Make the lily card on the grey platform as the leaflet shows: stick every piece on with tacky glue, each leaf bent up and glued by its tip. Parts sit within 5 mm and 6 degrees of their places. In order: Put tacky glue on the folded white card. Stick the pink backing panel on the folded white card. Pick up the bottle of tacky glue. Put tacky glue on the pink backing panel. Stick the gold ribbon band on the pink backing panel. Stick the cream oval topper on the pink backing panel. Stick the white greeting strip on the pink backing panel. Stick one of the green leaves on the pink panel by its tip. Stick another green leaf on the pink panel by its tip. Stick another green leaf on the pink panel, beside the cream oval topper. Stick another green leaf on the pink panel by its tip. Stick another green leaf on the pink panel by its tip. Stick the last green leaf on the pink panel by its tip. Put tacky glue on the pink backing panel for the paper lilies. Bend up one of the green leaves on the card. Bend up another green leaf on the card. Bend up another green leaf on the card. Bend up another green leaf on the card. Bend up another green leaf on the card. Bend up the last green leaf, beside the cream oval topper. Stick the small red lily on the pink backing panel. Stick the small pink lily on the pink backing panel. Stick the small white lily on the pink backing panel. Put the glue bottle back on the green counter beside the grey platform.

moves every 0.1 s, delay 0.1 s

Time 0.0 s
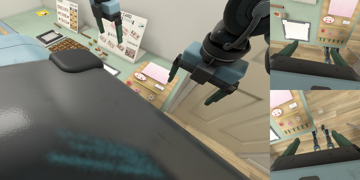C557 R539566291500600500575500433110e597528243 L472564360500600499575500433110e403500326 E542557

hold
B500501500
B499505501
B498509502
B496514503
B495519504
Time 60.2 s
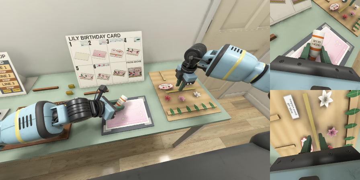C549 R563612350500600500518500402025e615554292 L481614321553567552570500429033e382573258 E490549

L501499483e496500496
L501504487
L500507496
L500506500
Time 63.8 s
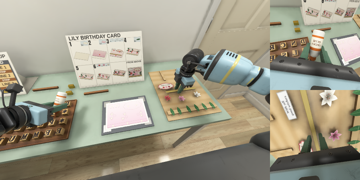C549 R563618350500600500519500402025e615556292 L419595311520567572596500473033e357552213 E490549

hold
R500500500500500500497
hold
R500500500500500500497
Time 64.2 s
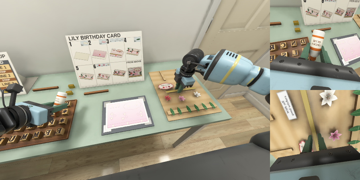C549 R563618350500600500519500402019e615556292 L419595311520567572596500473033e357552213 E490549

hold
R500500500500500500497
hold
R500500500500500500497
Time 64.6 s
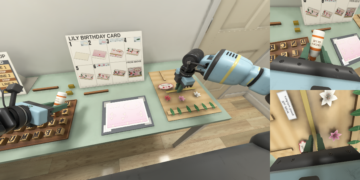C549 R563618350500600500519500402013e615556292 L419595311520567572596500473033e357552213 E490549

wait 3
R499497499
R496493497
R486488490
R473485483
R461486475
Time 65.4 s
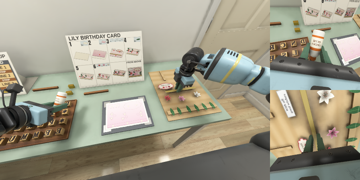C549 R559614346500600500519500402013e614555293 L419595311520567572596500473033e357552213 E490549

R453490470
R447495466
R445498464e474503516
R446500465e470503517
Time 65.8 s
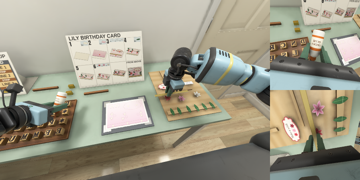C549 R537610333500600500519500402013e605556298 L419595311520567572596500473033e357552213 E490549

R448500466e466505516
R447500465e461507516
R445501465e456507515
R447503465
